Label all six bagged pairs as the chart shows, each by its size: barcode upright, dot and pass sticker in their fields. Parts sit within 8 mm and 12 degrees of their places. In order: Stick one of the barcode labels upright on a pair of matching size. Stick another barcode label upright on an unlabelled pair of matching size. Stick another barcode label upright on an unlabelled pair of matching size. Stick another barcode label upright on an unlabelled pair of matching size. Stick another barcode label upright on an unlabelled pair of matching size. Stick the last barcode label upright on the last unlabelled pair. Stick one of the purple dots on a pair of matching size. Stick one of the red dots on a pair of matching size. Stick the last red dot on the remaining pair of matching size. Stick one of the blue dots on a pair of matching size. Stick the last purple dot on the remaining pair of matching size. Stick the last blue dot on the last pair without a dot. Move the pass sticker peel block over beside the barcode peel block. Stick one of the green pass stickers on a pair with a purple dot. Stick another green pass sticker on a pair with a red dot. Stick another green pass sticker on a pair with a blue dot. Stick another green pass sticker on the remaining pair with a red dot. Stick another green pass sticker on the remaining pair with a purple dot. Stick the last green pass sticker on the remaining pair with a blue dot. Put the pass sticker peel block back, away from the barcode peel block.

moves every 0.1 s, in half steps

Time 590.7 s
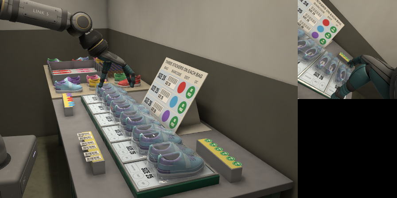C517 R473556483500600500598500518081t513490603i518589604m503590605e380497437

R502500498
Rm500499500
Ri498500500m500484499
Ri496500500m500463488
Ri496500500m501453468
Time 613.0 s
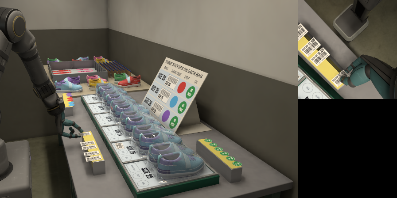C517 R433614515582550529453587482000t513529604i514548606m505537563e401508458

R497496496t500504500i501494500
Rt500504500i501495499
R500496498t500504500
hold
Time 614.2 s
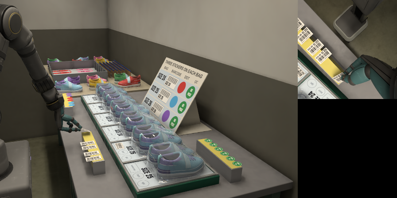C517 R432608515582550529453587482000t513533604i514542605m505537557e401506455

R502484500
Rm500501498
hold
hold
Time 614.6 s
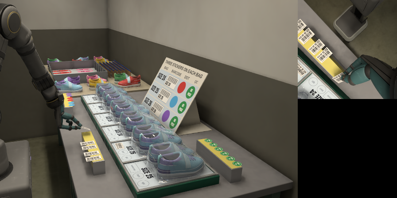C517 R432607515582550529453587482000t513533604i514542605m505538554e400505454

R502490502500518502500t501505498i501495498
R503482506501538504500t500502500i500498500
R507474515501558506500t500499500i500501500m500500501
R514470526501570508500t500499500i500501500
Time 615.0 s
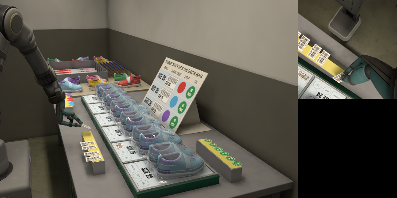C517 R433603516585552509449586495000t513532604i514543605m505538555e401506456

R524472537502582510500t500498500i500502500
R532478545502588512500t500497500i500503500
R539488550504592510500t500494500i499508500m500499501
R543496552506594509500t500491500i498514500m500499504
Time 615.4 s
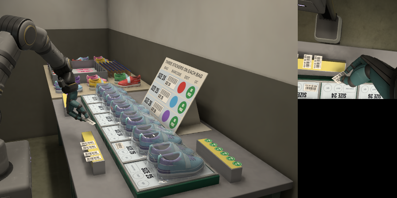C517 R438600523574557465448582524002t512528604i514548605m505537556e406514466

R545504549506594509500t500493500i498514499
R544508546508592509500i499511499m500500504
R538512536507584505500i499507499m500499503
R531514529509572503500i500503500m500500503
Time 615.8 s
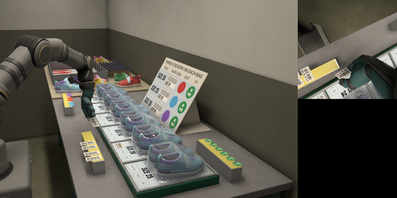C517 R444602530543562434466579552014t512523604i512562604m505536561e412529476

R521514519507558503500
R514512510506544501500i500498501
R509508505504528501500i500497501
Ri500496501
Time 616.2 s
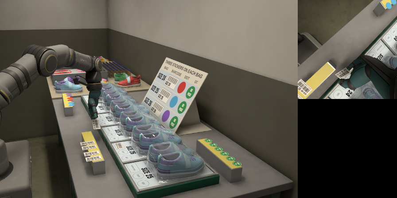C517 R446604532524564427480577561014t512522604i512560605m505537562e415536479

Ri500496500
Ri500496500
Ri500497500
Ri500497500
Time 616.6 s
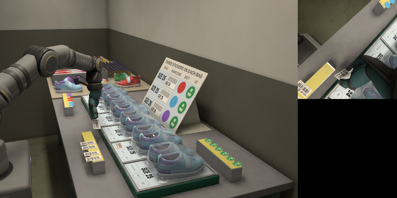C517 R446605532524564427480577561012t512522604i512556605m506537562e415537479

B501504500
B504514500
B509528501
B512541501
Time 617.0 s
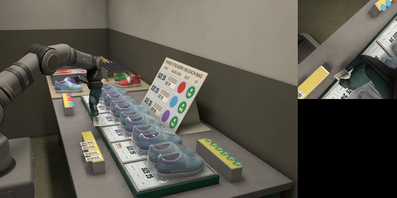C517 R445604540524565428480576561011t512522604i513555605m506537562e415537486

Ri501500500 B515551500
B516556500
Ri500501500 B517556501
B516552501
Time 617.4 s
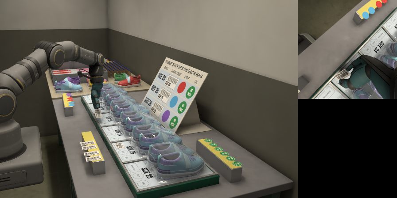C517 R443605565524564427480577561011t512522604i513555605m505537562e413537510

B514545500
Ri500501500 B510535500
B506522500
hold
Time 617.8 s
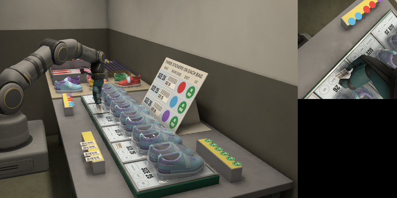C517 R442605579524564427480577561012t512522604i513556605m505537562e411537526

hold
hold
hold
hold
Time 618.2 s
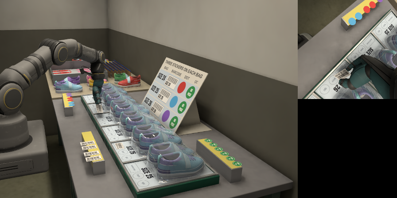C517 R442605578524564427480577561012t512522604i513556605m505537562e411537526

Ri499500500
hold
hold
hold
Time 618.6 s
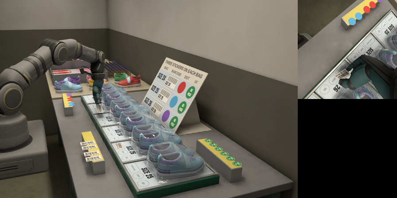C517 R442605578524564427480577561012t512522604i512556605m506537562e411537526

R504512497
R508526497
R508534497504502501500
R506532497513500504500
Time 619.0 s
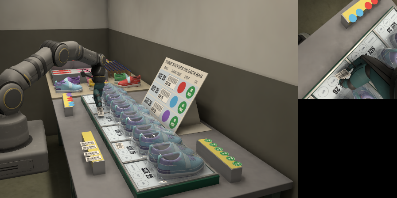C517 R443609578524565428480576562012t512522604i512556605m506537562e412538526

R502526498526500510500
R501518496539500514500i500499500
R501514494552500518500
R502510489560500519500
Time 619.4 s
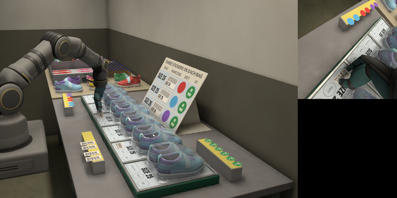C517 R443613578517582446474557578011t512522604i512556605m506537562e416530519

R504508487566500522500
R504508487569500523500
R506508487569500523500
R506508487564502522500i501500500
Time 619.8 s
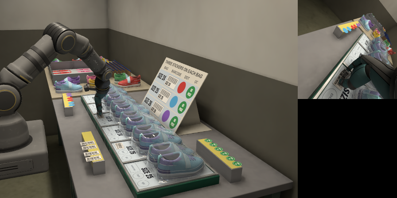C517 R443616578505599484469517593011t512522604i512556605m506537562e425522504

R506508487555502517500
R507508491547502515500
R503506495530500509500
hold
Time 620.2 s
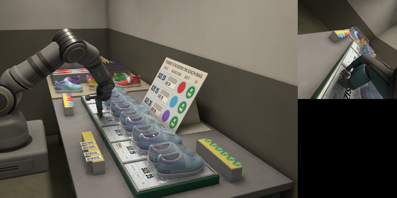C517 R443617577498600508469491595010t513523604i513555605m505537562e436526489

Ri499501499
hold
R502506500
Ri503505501
